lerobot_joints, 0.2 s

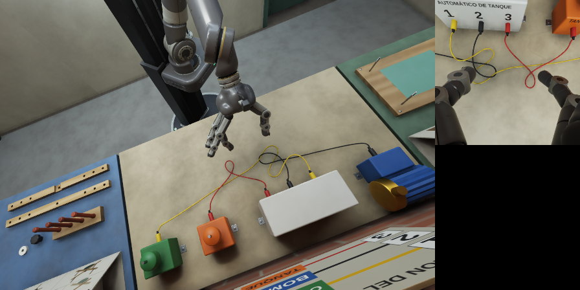R joints -62 13 -97 116 8 34 78, 551 -287 189, 46 -38 -80, -63 -77 0, 99, tips 0 -62 176, 30 125 157, 0 60 178, -30 124 157. Torso joints 613. Base. Camera 687 -518 761, -33 26 -91, 85 50 -16
{"j1.pos": -61.7, "j2.pos": 13.3, "j3.pos": -96.5, "j4.pos": 116.2, "j5.pos": 7.5, "j6.pos": 34.3, "j7.pos": 78.2, "grip.pos": 65, "thumb_x.pos": 0.0, "thumb_y.pos": -62.4, "thumb_z.pos": 176.0, "index_x.pos": 30.3, "index_y.pos": 124.7, "index_z.pos": 156.8, "middle_x.pos": 0.0, "middle_y.pos": 60.1, "middle_z.pos": 178.1, "ring_x.pos": -30.3, "ring_y.pos": 124.2, "ring_z.pos": 156.9, "t1.pos": 613.4, "forward.pos": 0.0, "left.pos": 0.0, "turn_left.pos": 0.0}

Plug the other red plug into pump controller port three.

{"j1.pos": -62.3, "j2.pos": 13.6, "j3.pos": -97.4, "j4.pos": 116.1, "j5.pos": 7.9, "j6.pos": 34.9, "j7.pos": 77.7, "grip.pos": 66, "thumb_x.pos": 0.0, "thumb_y.pos": -63.1, "thumb_z.pos": 176.2, "index_x.pos": 30.3, "index_y.pos": 124.9, "index_z.pos": 157.2, "middle_x.pos": 0.0, "middle_y.pos": 60.1, "middle_z.pos": 177.7, "ring_x.pos": -30.3, "ring_y.pos": 124.0, "ring_z.pos": 157.6, "t1.pos": 613.4, "forward.pos": 0.0, "left.pos": 0.0, "turn_left.pos": 0.0}
